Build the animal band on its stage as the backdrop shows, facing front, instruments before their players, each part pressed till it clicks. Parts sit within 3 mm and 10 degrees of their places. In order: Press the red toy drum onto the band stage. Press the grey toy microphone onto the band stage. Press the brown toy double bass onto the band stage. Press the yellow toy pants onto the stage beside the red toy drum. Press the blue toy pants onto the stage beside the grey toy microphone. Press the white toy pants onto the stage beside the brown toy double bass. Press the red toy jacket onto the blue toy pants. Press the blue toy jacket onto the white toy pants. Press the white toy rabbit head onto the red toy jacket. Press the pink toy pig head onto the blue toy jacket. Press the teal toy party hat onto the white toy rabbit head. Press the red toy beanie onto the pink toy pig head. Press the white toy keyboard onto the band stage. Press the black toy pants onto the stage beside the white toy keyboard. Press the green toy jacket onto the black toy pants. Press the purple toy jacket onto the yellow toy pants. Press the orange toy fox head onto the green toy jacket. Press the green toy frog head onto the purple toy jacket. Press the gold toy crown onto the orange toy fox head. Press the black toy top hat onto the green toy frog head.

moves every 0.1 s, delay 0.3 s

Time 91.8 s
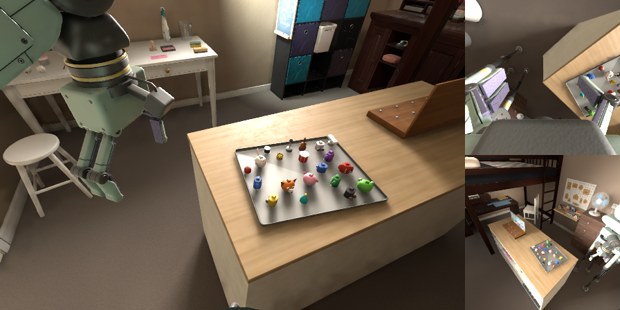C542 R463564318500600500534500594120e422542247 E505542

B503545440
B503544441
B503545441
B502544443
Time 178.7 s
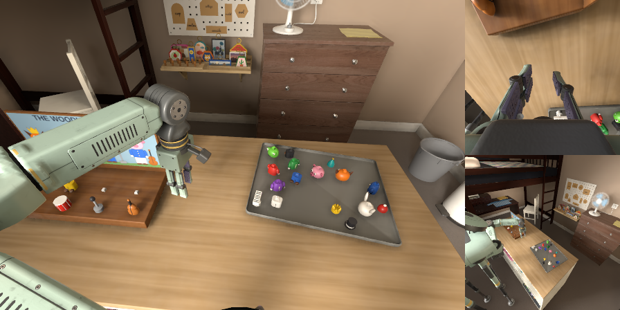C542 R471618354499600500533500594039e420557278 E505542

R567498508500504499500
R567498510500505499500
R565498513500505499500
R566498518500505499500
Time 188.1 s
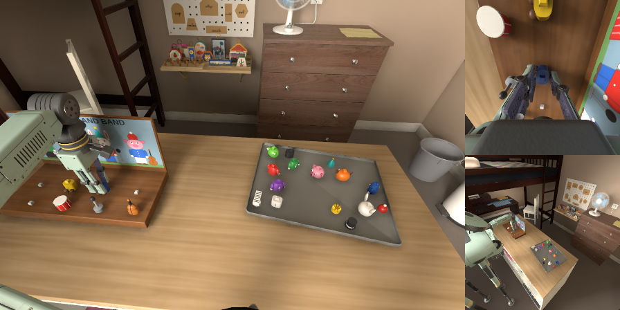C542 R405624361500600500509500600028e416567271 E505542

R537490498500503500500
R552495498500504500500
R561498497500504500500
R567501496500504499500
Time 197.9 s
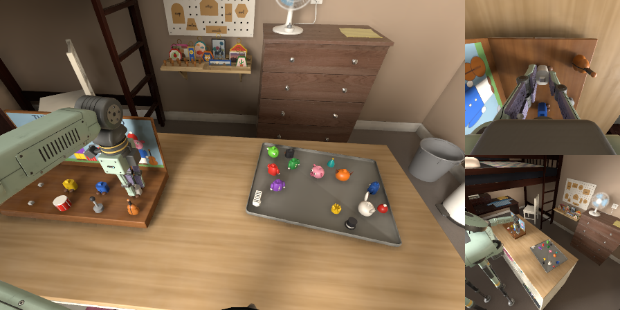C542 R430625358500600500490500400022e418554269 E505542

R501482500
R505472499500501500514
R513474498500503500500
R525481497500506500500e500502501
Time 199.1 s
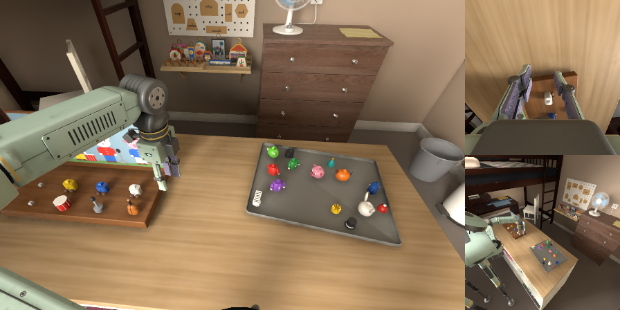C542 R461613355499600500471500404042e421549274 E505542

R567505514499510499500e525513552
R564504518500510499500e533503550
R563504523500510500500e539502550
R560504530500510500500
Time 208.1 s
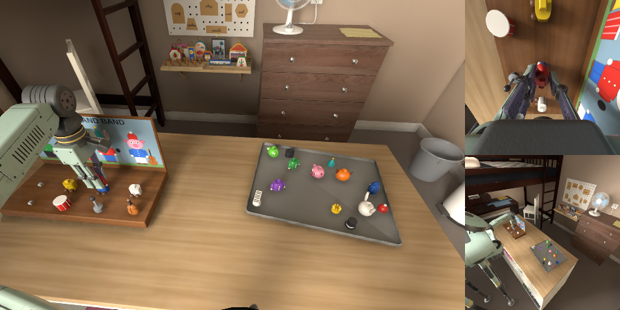C542 R405619361500600500509500600026e416570272 E505542

R500488500
R500480500
R501476500
R506476500500499500500
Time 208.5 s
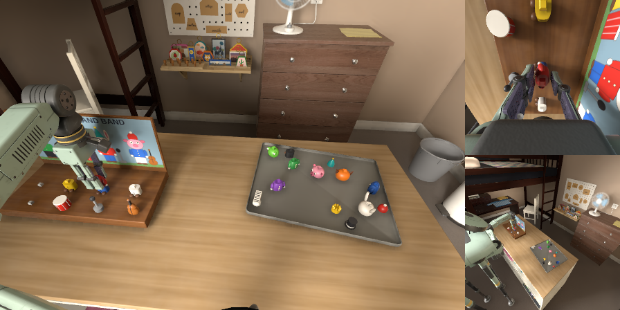C542 R405619361500600500509500600031e416569272 E505542

R517480500500497500500
R531484501500495500500
R548487502500493500500
R559490502500492500500
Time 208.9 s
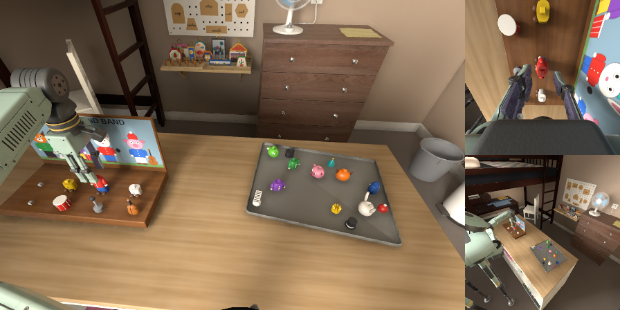C542 R406609361500600500509500600041e416564272 E505542

R565493501500492500500
R567496501499492499500
R569499502499492499500
R567503503500491499500
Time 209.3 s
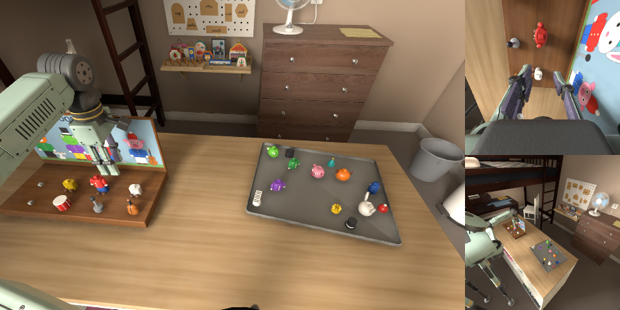C542 R425604361499600501499499600040e417561273 E505542

R569507502500491499500
R567509502500492499500
R567512502500492499500
R566513502500492499500
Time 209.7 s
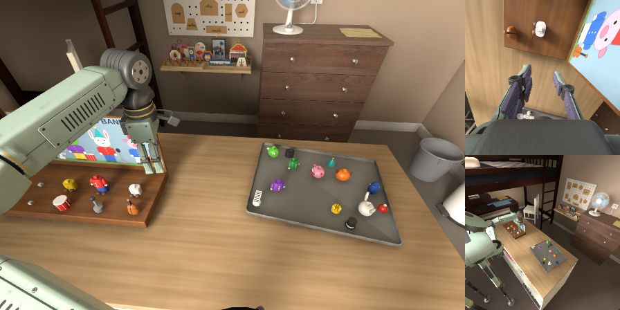C542 R453603362499600500487500599041e420557279 E505542

R567514502500492499500
R568514502500492499500
R567513502500492500500
R567511502500492500500
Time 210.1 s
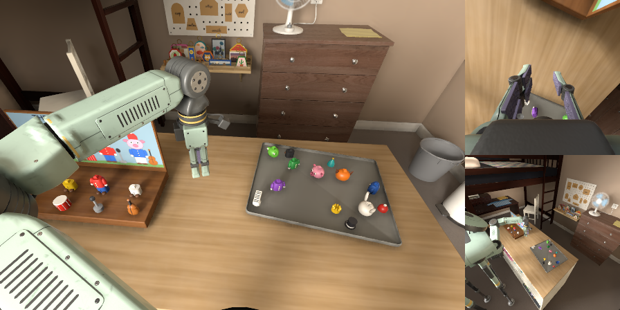C542 R482608362499600500475500597041e427555292 E505542

R567509501500492499500
R568507501501492499500
R568506502501491499500
R567504503500491499500
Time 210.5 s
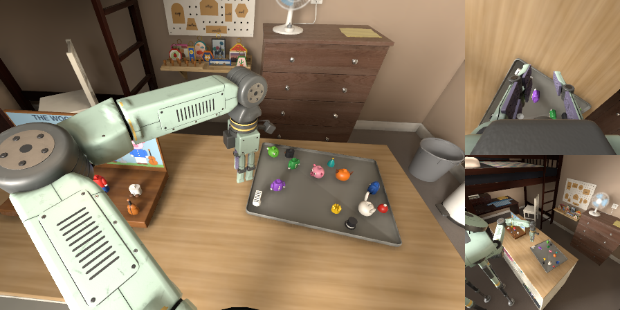C542 R511613363499600500463500593040e440554309 E505542

R568502502500492499500
R568501502501492499500
R566500502501492500500
R567500502500492500500
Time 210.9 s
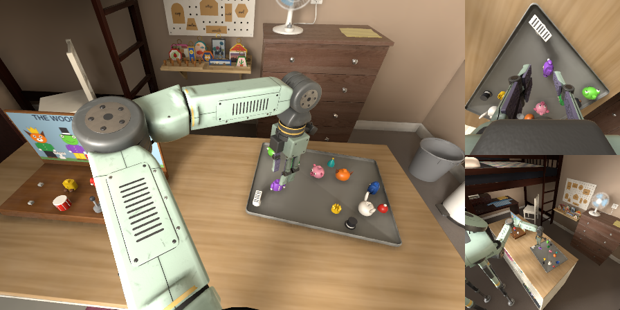C542 R540616364500600500452500588040e459553324 E505542

R567500502500492499500
R566501502501492499500
R568501503501492499500
R565503503501492499500
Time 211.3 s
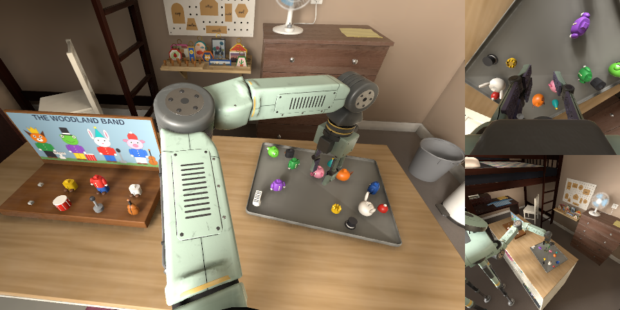C542 R566616364499600500443500582040e485552334 E505542

R557505502501492499500
R545507502501492500500
R530506502501494500500
R516503502501497499500
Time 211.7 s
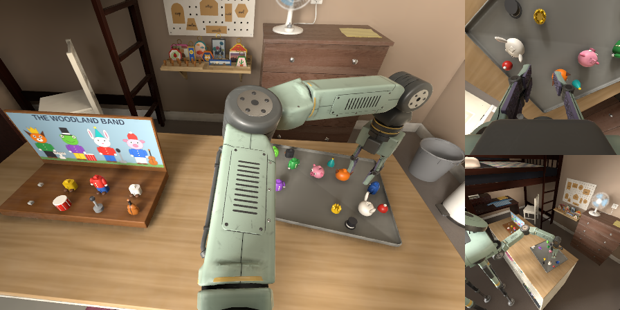C542 R598617365500600499432500574041e512555336 E505542

R506501502
hold
hold
R499508501
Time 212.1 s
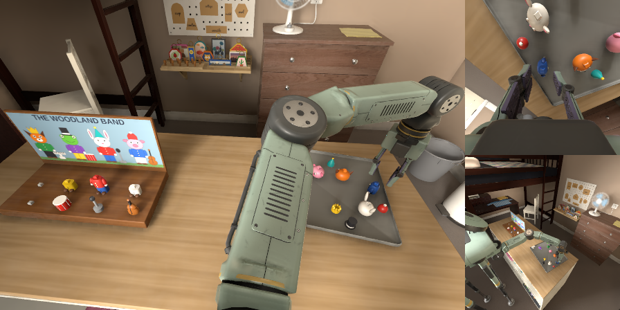C542 R612619365499600500426500568041e528558333 E505542

R499516501
R499522501
R500523501
R500520500
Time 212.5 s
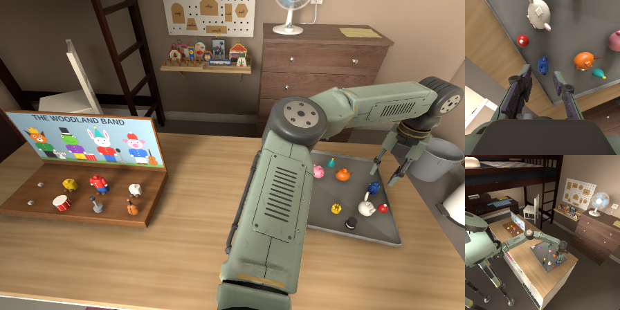C542 R613620365500600500426500568041e528559334 E505542

R499515500500500500474
R500508501
R500504500
hold
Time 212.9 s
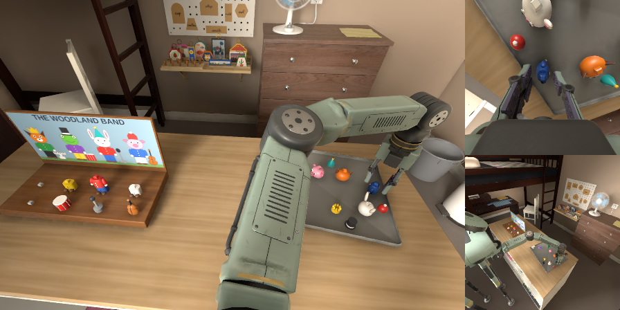C542 R612630365500600500426500567041e528563335 E505542

hold
R500500500
hold
R500499500
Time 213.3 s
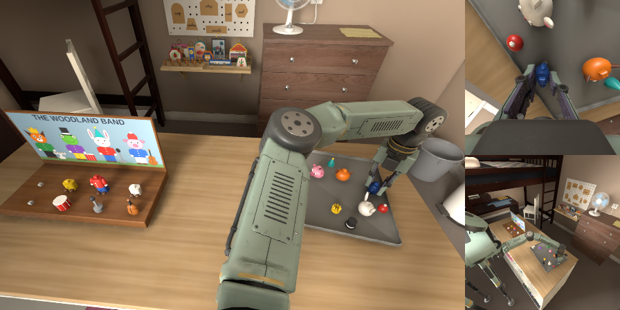C542 R612632366500600500426500567025e527564335 E505542

R500496500
R500489500
R500483500
R500477500
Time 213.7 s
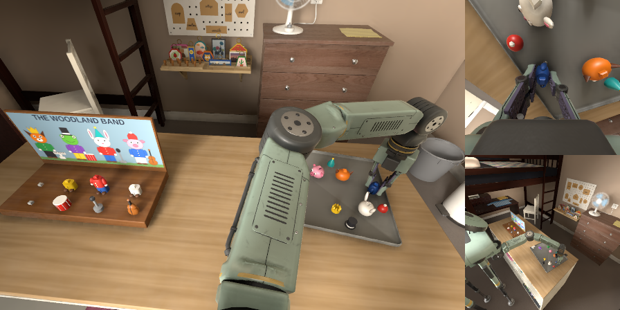C542 R612632366500600500426500567024e527564335 E505542

R500474500
R500476500
R500481500
R500489500
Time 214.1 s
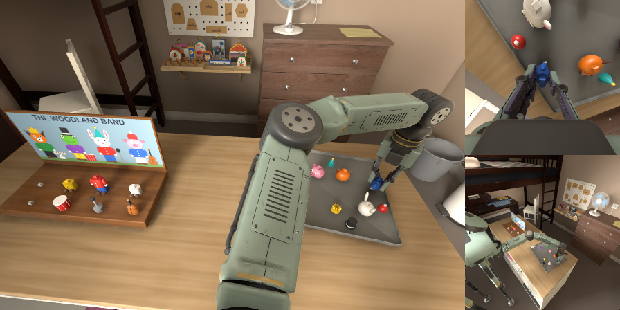C542 R612625366500600500426500567024e527561334 E505542

hold
hold
hold
R493497499500496500500
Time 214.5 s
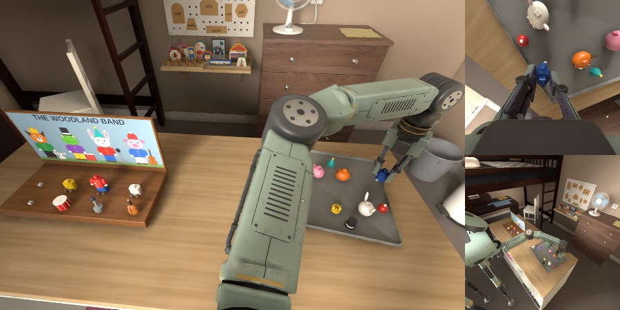C542 R612617366500600500426500568024e528557333 E505542

R484494498500492500500
R468491496500486500500
R455492494499481500500
R443494493499478500500
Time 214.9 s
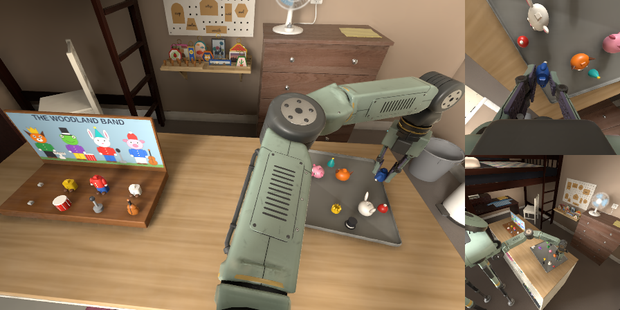C542 R610616365500600501424500565024e527557333 E505542

R436497491499478500500
R432499491499477501500e432498496
R433500491499478501500e435506493
R432501492499478501500
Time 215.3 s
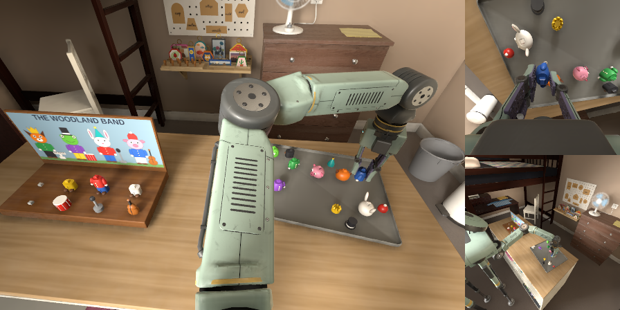C542 R590613363501600501409500541024e508551335 E505542

R433501492499478500500e438497480
R432501492499478500500e439509479
R432501493499478501500e441511475
R432501494499477501500
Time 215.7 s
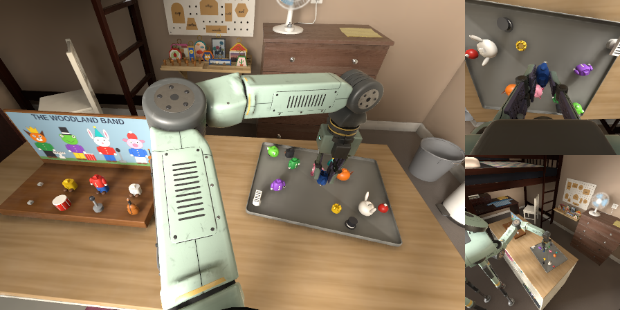C542 R561613359500600501400500510024e479549331 E505542

R433500494499477500500
R432500494499478500500
R432499495499478501500
R432498496499478501500
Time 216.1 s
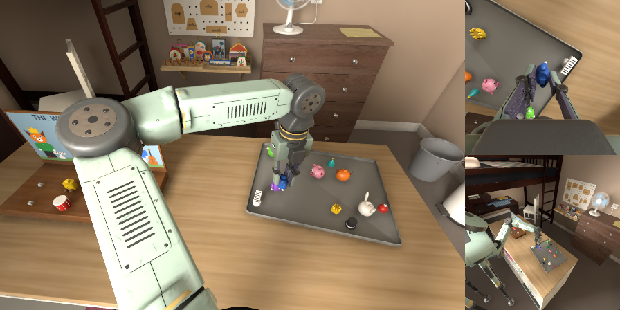C542 R536614356500600501402500480024e453552320 E505542

R434497496500478501500
R433497497500478501500
R431497498500478500500e475503455
R432497499500478500500e480504459
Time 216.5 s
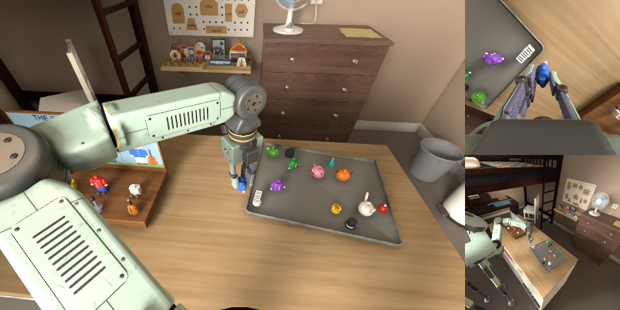C542 R504613354500600500416500447024e434551301 E505542

R433498499500478501500e485502463
R433498501499478501500
R432499503500478500500
R433501506500478500500
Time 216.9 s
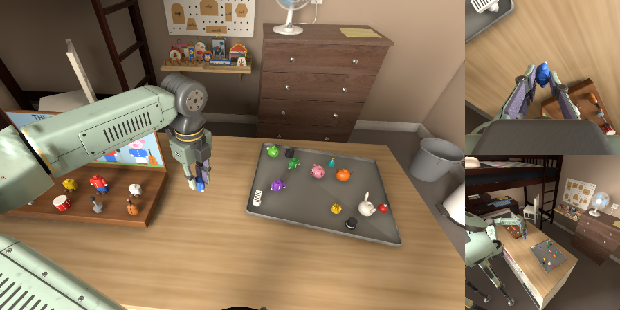C542 R475612353501600500438501422024e423551281 E505542

R437503508500478501500
R448506509500480501500
R460508509500482501500
R475507507500488501500
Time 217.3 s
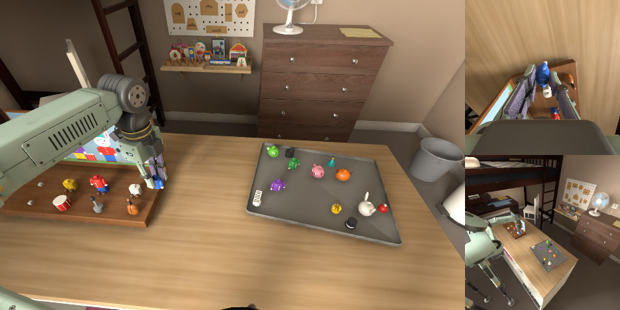C542 R446612355501600500467500406024e419552269 E505542

R487505505500493501500
R496503503
hold
hold
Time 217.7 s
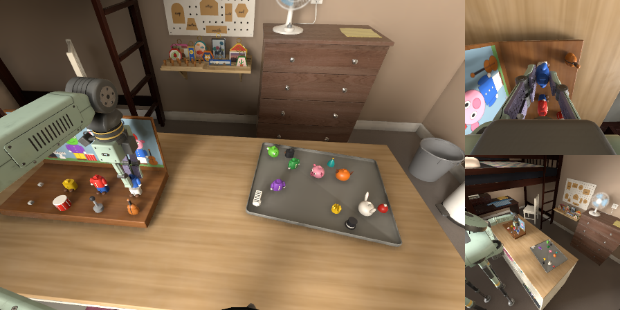C542 R431615358501600499489500401024e418554268 E505542

hold
R500503500
R500507500
R500509500
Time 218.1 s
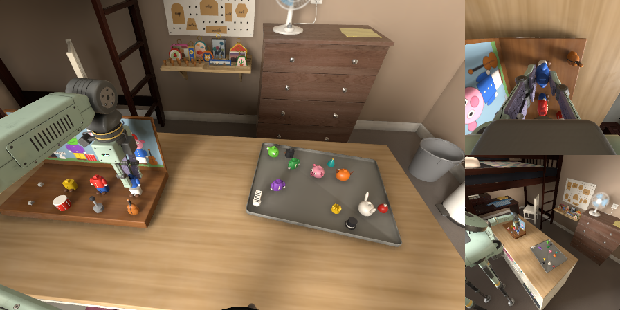C542 R430615358500600500490500400024e418554269 E505542

R500508500
R500508500501500500500
R500509500
hold
